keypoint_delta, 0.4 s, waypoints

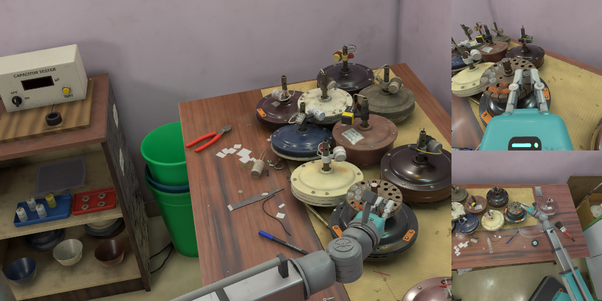R 232 892 983, 57 5 82, 82 2 -57, 11. Camera 1811, -7 58 81, 99 13 0

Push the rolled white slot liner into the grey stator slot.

R500504500510501494492500506
